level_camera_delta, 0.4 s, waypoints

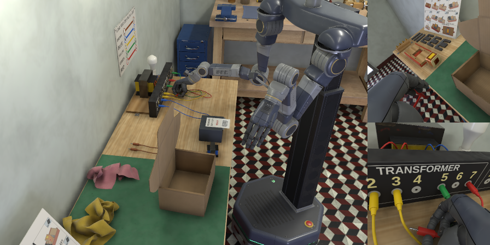R -50 1090 1817, -30 91 -29, -69 0 72, 1, tips 18 34 106, 19 57 107, 6 44 68, -9 40 61, -21 40 54. L 234 783 1043, -19 98 11, 50 0 86, 96, tips 15 12 123, 21 -106 124, 4 -106 125, -13 -107 122, -28 -104 102. Base. Camera 1089, -1 57 82, 100 1 0

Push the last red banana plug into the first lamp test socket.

R510460512502509502499t500507497i501493497m500500496r499501496l500501497 L500500500500500500500 B500500500
